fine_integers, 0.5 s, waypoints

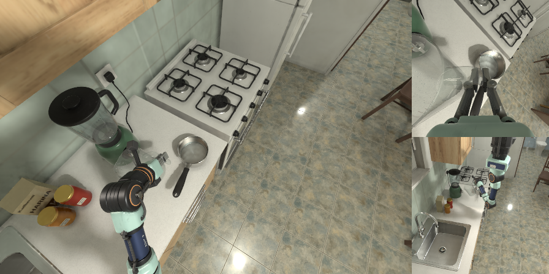R 314 305 1111, 63 32 -71, 73 -56 39, 8. Base. Camera 248 41 1701, 35 30 -89, 65 -76 0
31430,30516,111071,24714,14526,11818,843,0,0,0

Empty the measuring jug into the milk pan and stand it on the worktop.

22431,31901,103122,28186,16168,11799,0,-2,0,0
